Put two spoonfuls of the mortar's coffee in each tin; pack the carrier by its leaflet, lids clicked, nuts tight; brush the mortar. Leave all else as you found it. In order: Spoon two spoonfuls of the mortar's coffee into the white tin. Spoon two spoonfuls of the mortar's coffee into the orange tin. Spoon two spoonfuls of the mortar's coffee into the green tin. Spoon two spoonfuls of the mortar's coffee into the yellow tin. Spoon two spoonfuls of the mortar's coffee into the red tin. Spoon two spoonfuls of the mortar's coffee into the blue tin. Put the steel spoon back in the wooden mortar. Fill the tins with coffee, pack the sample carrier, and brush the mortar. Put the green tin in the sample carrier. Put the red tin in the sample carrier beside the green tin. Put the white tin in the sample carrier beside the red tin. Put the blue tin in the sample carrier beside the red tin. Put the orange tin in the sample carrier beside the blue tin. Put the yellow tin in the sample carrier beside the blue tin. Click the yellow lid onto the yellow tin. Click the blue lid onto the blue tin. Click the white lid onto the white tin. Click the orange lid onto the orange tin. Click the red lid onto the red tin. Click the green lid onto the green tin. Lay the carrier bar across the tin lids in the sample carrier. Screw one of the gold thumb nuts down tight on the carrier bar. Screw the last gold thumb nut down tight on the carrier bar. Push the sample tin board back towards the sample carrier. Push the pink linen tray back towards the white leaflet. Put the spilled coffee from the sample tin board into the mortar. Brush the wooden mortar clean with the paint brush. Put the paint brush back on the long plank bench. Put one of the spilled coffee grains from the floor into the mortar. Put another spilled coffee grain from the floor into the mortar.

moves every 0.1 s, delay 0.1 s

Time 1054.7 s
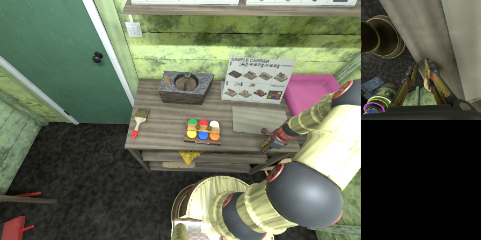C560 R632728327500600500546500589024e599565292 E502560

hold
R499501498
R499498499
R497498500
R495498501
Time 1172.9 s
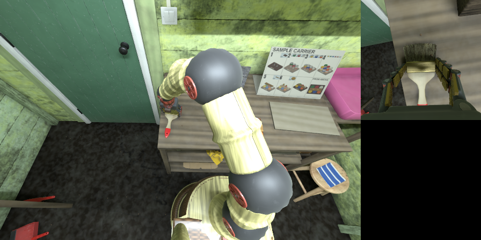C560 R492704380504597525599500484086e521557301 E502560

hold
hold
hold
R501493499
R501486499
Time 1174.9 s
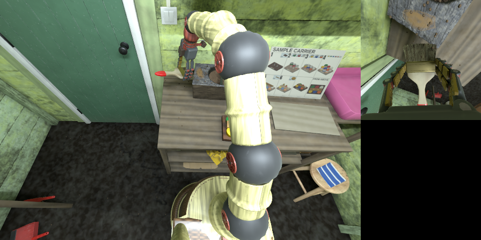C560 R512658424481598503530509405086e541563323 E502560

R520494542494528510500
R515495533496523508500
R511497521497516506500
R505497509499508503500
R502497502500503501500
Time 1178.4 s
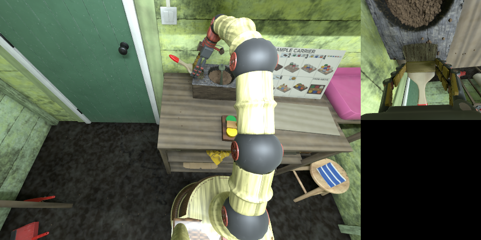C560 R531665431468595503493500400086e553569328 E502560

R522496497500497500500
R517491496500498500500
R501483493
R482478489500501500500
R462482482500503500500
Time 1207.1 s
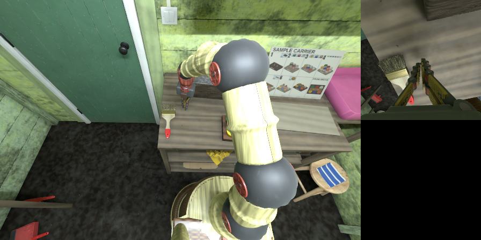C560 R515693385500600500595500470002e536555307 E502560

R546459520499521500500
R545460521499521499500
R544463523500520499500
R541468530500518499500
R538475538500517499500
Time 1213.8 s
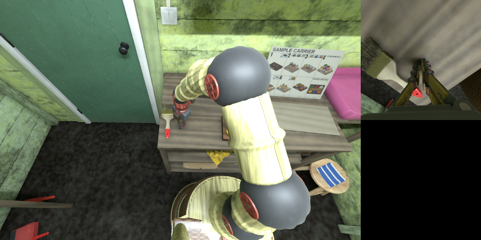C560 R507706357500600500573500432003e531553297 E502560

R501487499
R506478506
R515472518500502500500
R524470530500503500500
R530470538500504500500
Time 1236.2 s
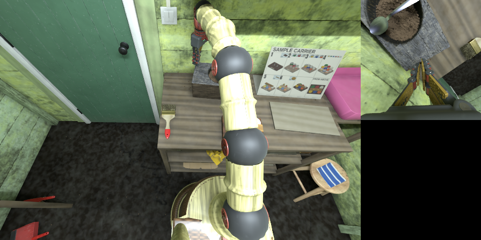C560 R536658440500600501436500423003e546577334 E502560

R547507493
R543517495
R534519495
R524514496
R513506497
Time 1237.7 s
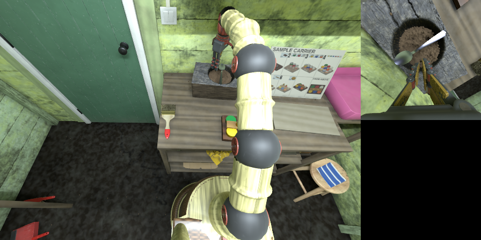C560 R560665437500600500436500423012e555576333 E502560

hold
hold
R500497499
R499491499
R494486499500501500500
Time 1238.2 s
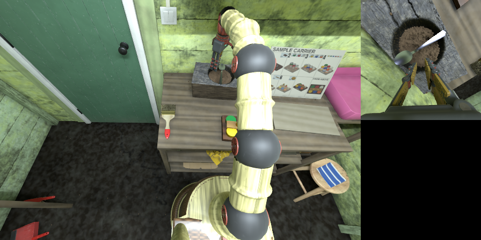C560 R560665437500600500436500423024e555576333 E502560

R473489499500503500500
R451496498500505500500
R439500498500506500500
R439501499500506500500
R445504499500506500500
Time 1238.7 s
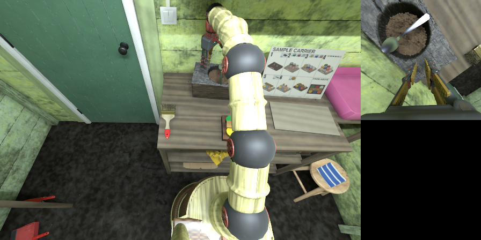C560 R538662437500600500430500429024e544577333 E502560

R451510499500506501500
R460520499500504501500
R470530499500503501500
R480541498
R488549498501501501500
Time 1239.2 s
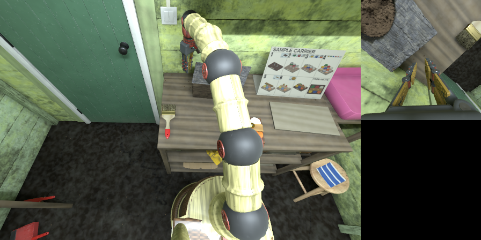C560 R517671438501600499424500434024e535583336 E502560

R494556498
R498556499
R500544499500501500500
R500528498
R500516498
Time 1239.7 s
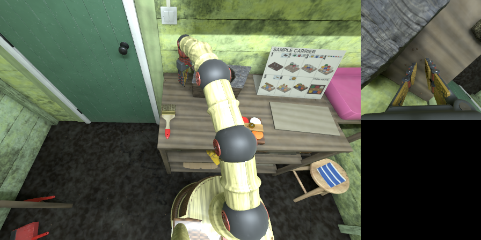C560 R512701437501600499423500436024e532596340 E502560

R501511498
R502506499
hold
hold
R501499499
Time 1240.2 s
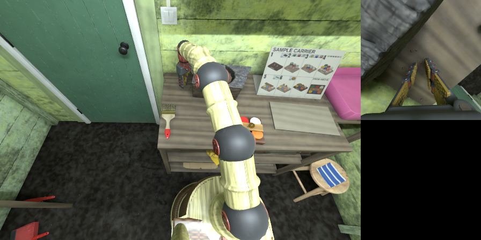C560 R512705438500600500423500436024e531597341 E502560

R501497498
R502496498
R503497497
R502499497
R501502497
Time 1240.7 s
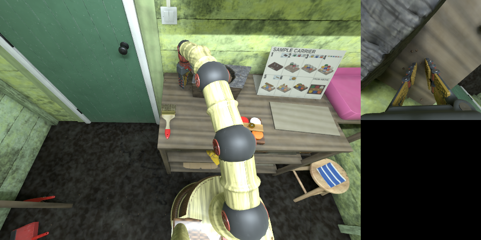C560 R513705437500600500423500436024e532596341 E502560

R501502498
hold
hold
R501501498500500501490
R501501498500500501490
R501501498500500500490
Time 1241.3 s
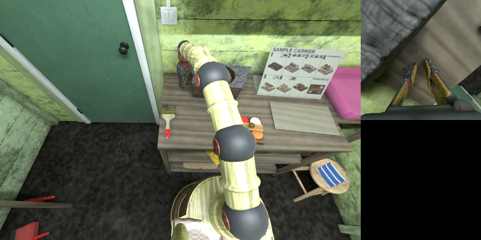C560 R513705438500600500423500436024e532596341 E502560

hold
hold
hold
R501501498500500500489
hold
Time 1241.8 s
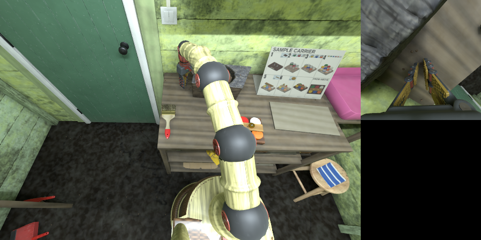C560 R513705437500600500423500436014e532596341 E502560

hold
hold
R501495498
R501487498
R501471499
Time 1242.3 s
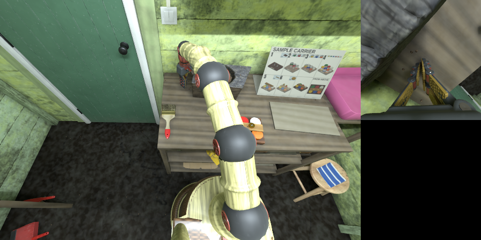C560 R513705437500600500423500436004e532595340 E502560

R503454499
R505443499
R506439498
R510442498
R518450497
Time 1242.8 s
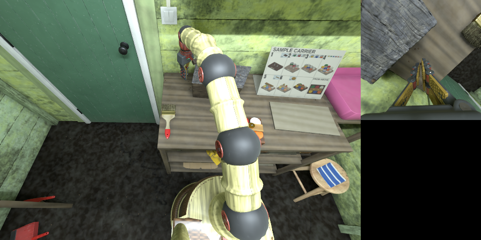C560 R514679437500600501423500436004e534582335 E502560

R529462496
R540474494
R549485493
R557494492
R560499491
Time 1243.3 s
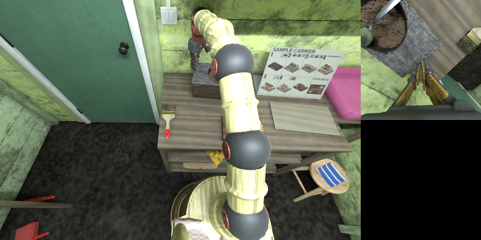C560 R534664435500600500423500436004e545573330 E502560

R558501491
R548501492
R533500494
R517499497
R506498499
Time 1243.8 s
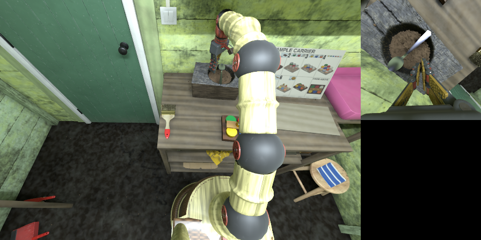C560 R557665431499600500423499436004e554571328 E502560

R501498499
hold
hold
hold
R501498499500499500520
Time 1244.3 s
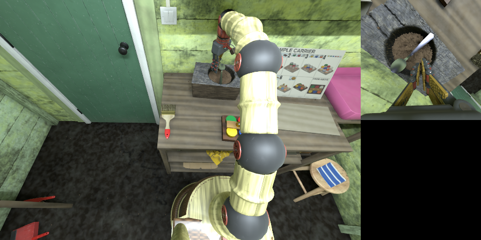C560 R559665431500600500423500436004e555570328 E502560

hold
hold
hold
hold
hold
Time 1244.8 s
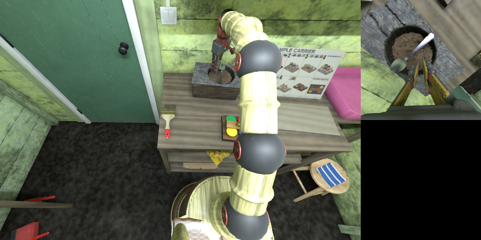C560 R559665431500600500424500435021e555571328 E502560

hold
hold
hold
hold
R499492499
R493488501500497501500
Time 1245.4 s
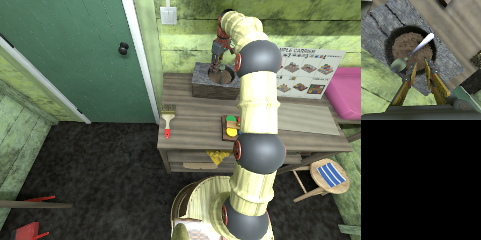C560 R559665431500600500424500435024e555571328 E502560

R474492510500488501500
R454502517500478500500
R443507522500474500500
R442507522501474500500
R446507521501475500500
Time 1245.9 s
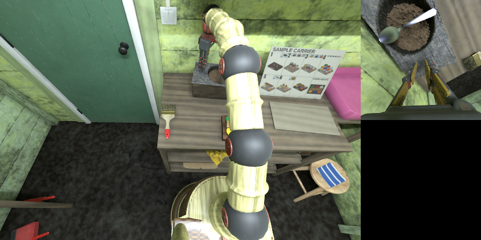C560 R536665441500600499453499412024e544582336 E502560

R450510518501476500500
R461523514501481501500
R472536509501486501500
R484548505500492501500
R493553502501496501500
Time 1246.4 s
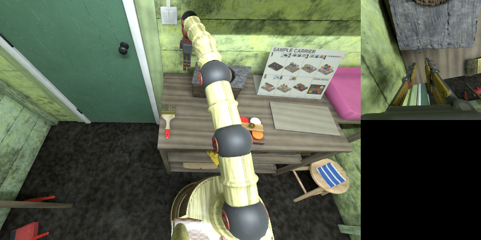C560 R516681449500600499483499402024e534603345 E502560

R503548499
R509536496
R512528496
R511525496
R508520497
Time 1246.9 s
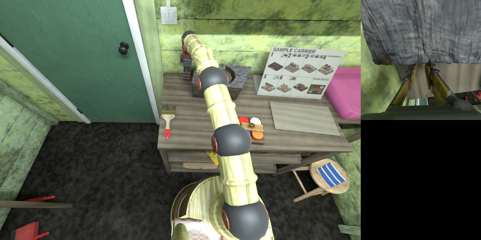C560 R519702449500600500484500401024e535608347 E502560

R504514498
R502505499
R501501498500500500497
R501501498500500500496
R502501498500500500508
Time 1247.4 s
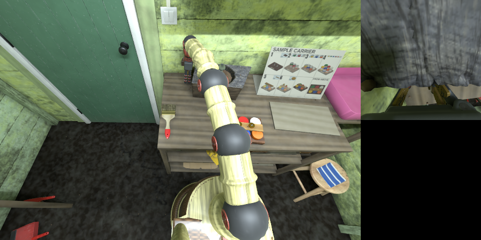C560 R520705449500600500484500401024e535610347 E502560

hold
hold
R501501498
hold
hold
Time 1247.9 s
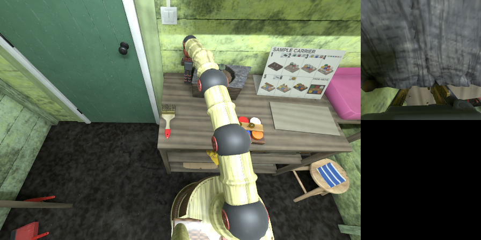C560 R520705449500600500484500401021e535610347 E502560

hold
R501501497500500500490
R501501497500500500490
R501501497500500501490
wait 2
R501501498500500500491
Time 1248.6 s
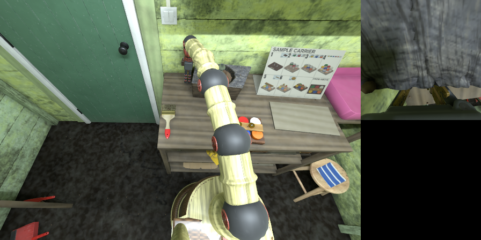C560 R520705449499600500484500401015e535610347 E502560

R501500498500500500495
hold
hold
hold
R500495497
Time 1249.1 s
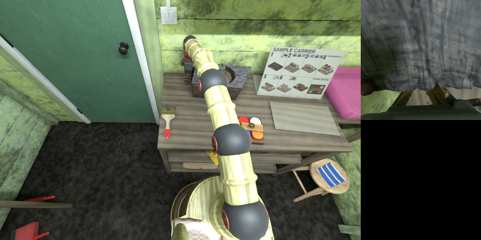C560 R520706449500600500484500401004e535610347 E502560

R499487498
R495473499
R490460500
R492451499
R502447496
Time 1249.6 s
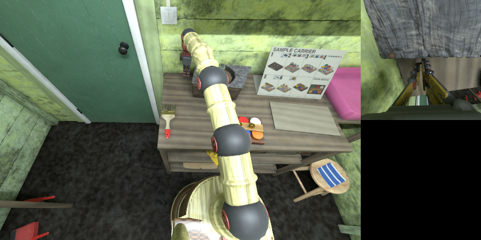C560 R516691449500600500484500401004e534605346 E502560

R513445494
R522444492
R529450490
R535460488500499500500
R543475486
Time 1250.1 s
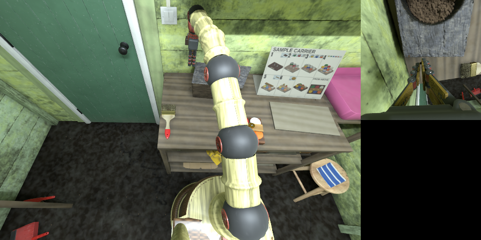C560 R526666446499600500484500401004e539591342 E502560

R551487485
R556497483
R559501482
R550504485
R531508490
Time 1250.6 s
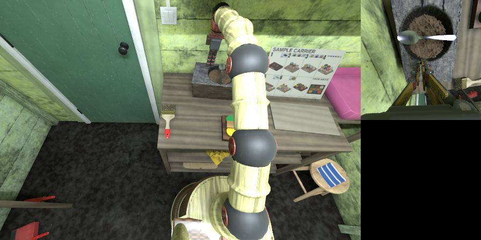C560 R556663438499600500485500401004e554576333 E502560

R513508495
R503503498
R500499498
hold
hold
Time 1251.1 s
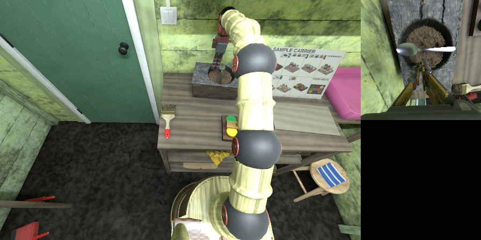C560 R560665436500600500485500401004e555575332 E502560

hold
R501499499500500500518
hold
hold
hold
hold
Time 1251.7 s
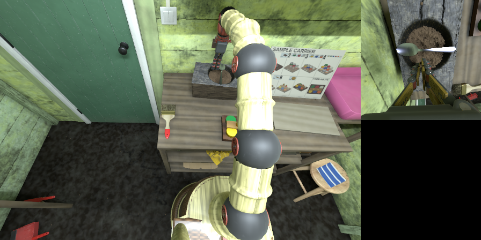C560 R560666436500600500485500401005e555576332 E502560

hold
hold
hold
R500497498
R499492498
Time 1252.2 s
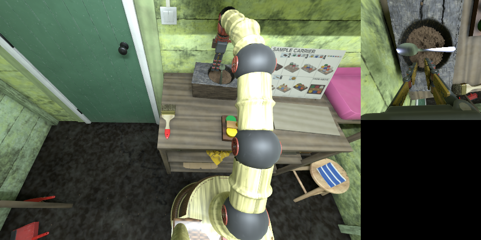C560 R560665436500600500485500401022e555576332 E502560

R494488498
R474492495500500499500
R452500493
R441505492500500498500
R441506491
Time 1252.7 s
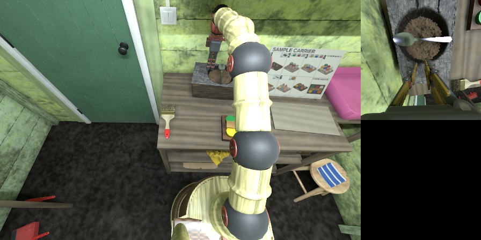C560 R545664435501600500485500401022e546574331 E502560

R444508491500500499500
R450512492500500499500
R462524494
R473536496500500500500
R485548497
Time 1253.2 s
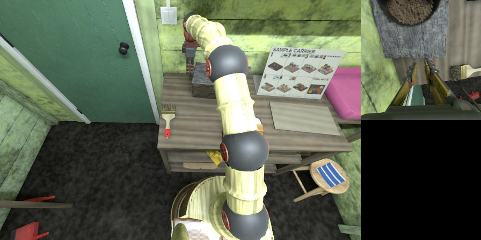C560 R520671432504600500485500401022e536576331 E502560

R495552497
R504545497
R509534496500500500500
R511526497
R511524497
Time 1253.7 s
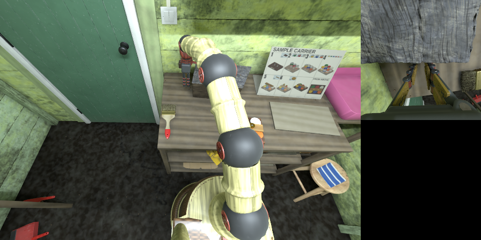C560 R517696431504600499485499401022e533586335 E502560

R508520498
R504513499
R501505499
hold
hold
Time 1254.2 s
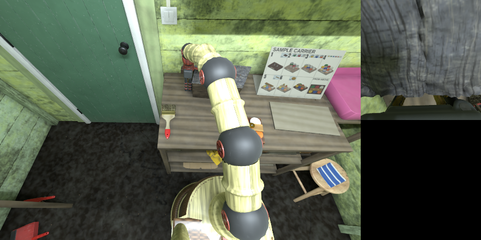C560 R520705431504600499485500401022e534590337 E502560

R501501499500500500485
hold
hold
hold
hold
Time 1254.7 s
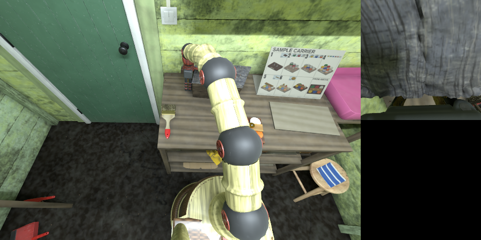C560 R520705431504600499485499401009e534590338 E502560

hold
R500497499
R499491499
R497481499
R492467499
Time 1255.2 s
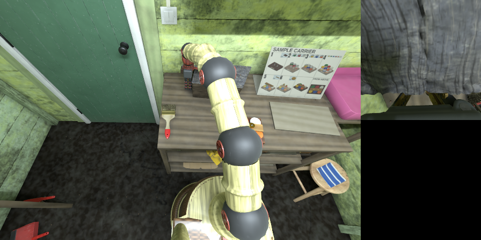C560 R519703431504600499485499401003e534588336 E502560

R489456500
R491448500
R497445499
R506444499
R515448497500500501500
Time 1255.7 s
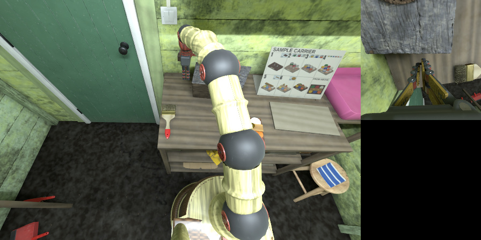C560 R516679431504600500485500401003e533580332 E502560

R529460495
R542474492500500501500
R553487490499500502500
R559494490
R562496489500500502500
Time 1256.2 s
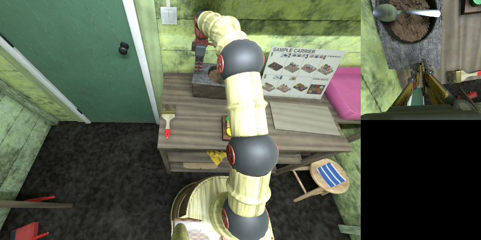C560 R540664428501600499485500401003e546567325 E502560

R558497489
R541501492
R521506496500500500500
R507505498
hold
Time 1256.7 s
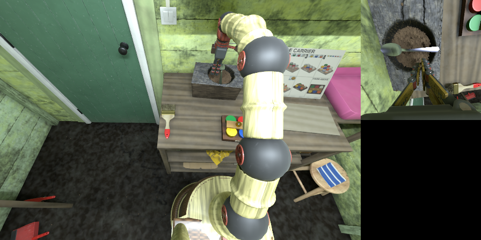C560 R557665424499600500485500401003e554565323 E502560

hold
hold
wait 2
R501499499500500500519
hold
hold
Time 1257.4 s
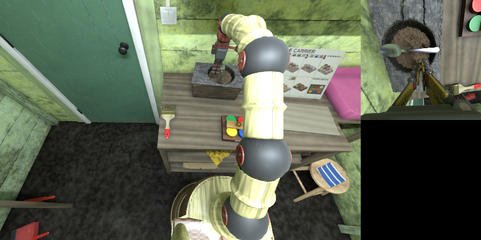C560 R558666424500600500485500401003e554565323 E502560

hold
hold
hold
hold
hold
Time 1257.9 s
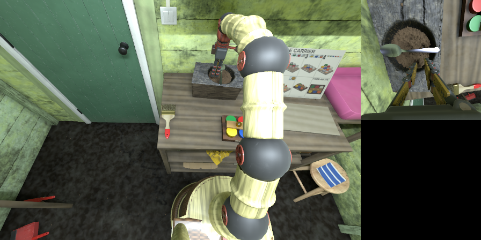C560 R558666424500600500485500401022e554565323 E502560

R500494499
R499488499
R486484502500500499500
R465484507500500498500
R449487511500500497500
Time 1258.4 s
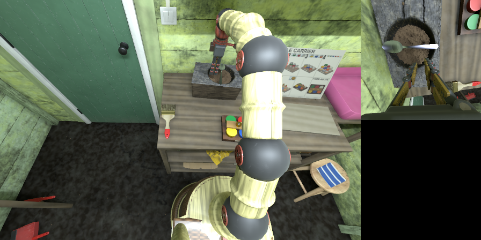C560 R550660426501600500485500401022e550565324 E502560

R444489512499500496500
R448493511499500496500
R454500509500500497500
R464511507500500498500
R472522505500500499500
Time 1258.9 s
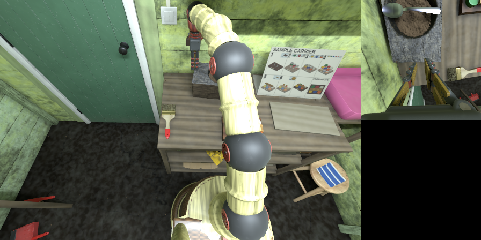C560 R524660433508600498484500401022e537574330 E502560

R481535503
R489546501500500500500
R496552500
R498554500501500500500
R502548499
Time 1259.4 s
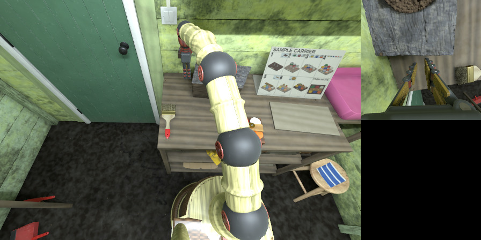C560 R518685434509600498484499401022e532586336 E502560

R508538497
R511528497
R511524497
R508521497
R505516498
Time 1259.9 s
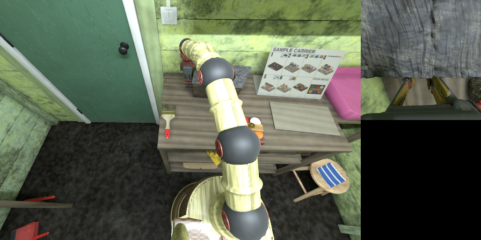C560 R522703433509600498484500401022e533592338 E502560

R502509499
hold
R501501498
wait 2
R501501498500500500484
hold
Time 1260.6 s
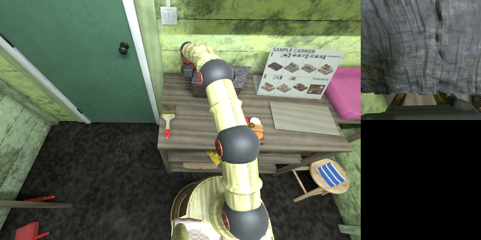C560 R522705434509600498484500401022e534593339 E502560

hold
hold
hold
hold
hold
